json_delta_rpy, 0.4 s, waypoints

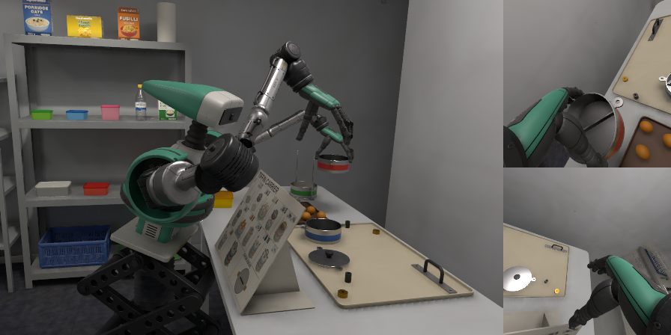R 495 -136 1168, 0 0 -100, 100 0 0, 96, tips 15 -12 123, 21 106 124, 4 106 125, -13 107 122, -28 104 102. L 531 524 991, 0 -1 -100, -99 11 0, 96, tips 16 24 117, 22 -115 119, 4 -115 121, -13 -112 119, -28 -105 102. Base. Camera 516 -1195 1312, -18 96 -21, 98 20 3

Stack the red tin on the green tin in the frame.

{"right": {"position": {"x": -0.3, "y": -0.1, "z": 0.3}}, "left": {"position": {"x": -50.6, "y": 105.2, "z": 21.4}, "rotation": {"roll": 0.3, "pitch": 0.0, "yaw": 22.8}, "thumb": {"thumb_x": -5.1, "thumb_y": -16.0, "thumb_z": 4.0}, "index": {"index_x": -1.1, "index_y": 19.9, "index_z": 6.0}, "middle": {"middle_x": -0.2, "middle_y": 11.7, "middle_z": 2.2}, "ring": {"ring_x": 1.1, "ring_y": 7.7, "ring_z": 2.0}, "little": {"little_x": -0.4, "little_y": -1.5, "little_z": -1.0}}, "base": {"forward": 0.1, "left": 0.0, "turn_left": 0.0}}
